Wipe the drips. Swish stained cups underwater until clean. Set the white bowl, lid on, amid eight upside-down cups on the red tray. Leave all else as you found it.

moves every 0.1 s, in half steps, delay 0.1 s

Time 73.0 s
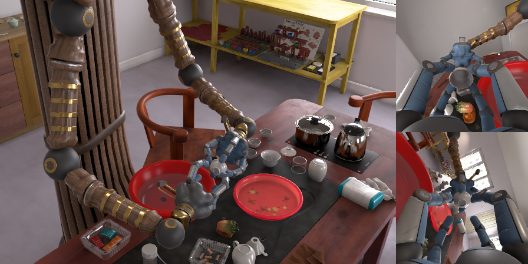C532 R512724538541500591584462462072t500454679i545500679m500545679r455500679e396704529 L519724555459500409416461538050t500533678i536500679m500464678r465500679e493707706

hold
hold
hold
hold
hold
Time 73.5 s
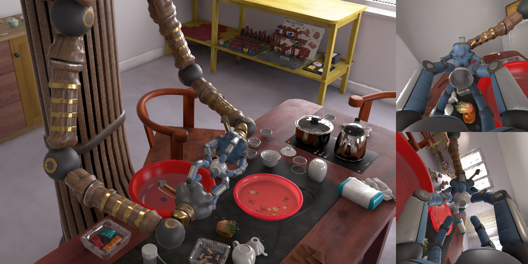C532 R512724538541500591584462462072t500454679i545500679m500545679r455500679e396704529 L519724555459500409416461538050t500533678i536500679m500464678r465500679e493707706

hold
R504498511t500501500i499500500m500499500r501500500
R509498525t500502500i496500499m500496499r504500499
R515498538t500501500i499500500m500499500r501500500
R519496545t500502499i496500499m500496499r504500499
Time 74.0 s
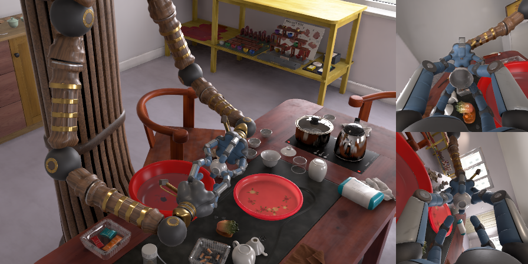C532 R513724542541500591584462462068t500456679i544500678m500544678r456500678e397705530 L519724554459500409416461538050t500533678i536500679m500463678r465500679e493707706

R520496544t500500501i501500500m500501500r499500500e507508517
R517498538t500499500e507506512
R510498529e506504510
R506498519e504502507
Re504500502
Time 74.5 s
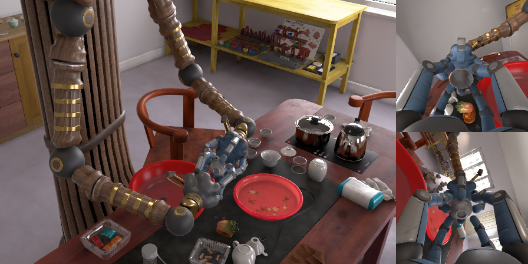C532 R518723551541500591584462462069t500455678i544500678m500544678r456500678e398707535 L519724555459500409416461538050t500533678i536500679m500464678r465500679e493707706

hold
hold
hold
hold
R498498504501500502500t500502500i498500500m500498500r502500500
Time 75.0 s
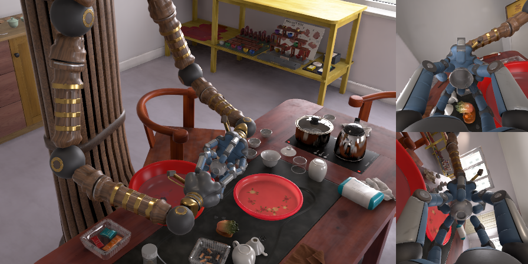C532 R518723551541500591584462462069t500455678i544500678m500544678r456500678e398707536 L519724555459500409416461538050t500533678i536500679m500464678r465500679e493707706

Rt500504500i496500500m500496500r504500500
hold
R499500503499500498500t500504500i496500500m500496500r504500500
Rt500504500i496500500m500496500r504500500
Rt500504500i496500500m500496500r504500500
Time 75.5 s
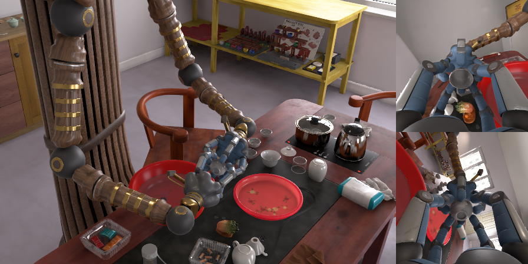C532 R518724552541500591584462462060t500460678i540500678m500540678r460500678e398707536 L519724555459500409416461538050t500533678i536500679m500464678r465500679e493707706

R498498501t500504500i496500500m500496500r504500500
Rt500504500i496500500m500496500r499500500
Rt500504500i496500500m500499500
Rt500499500i496500500m500501500
Ri499500500 L499498503499500498500t500497499i496500499m500504499r504500499
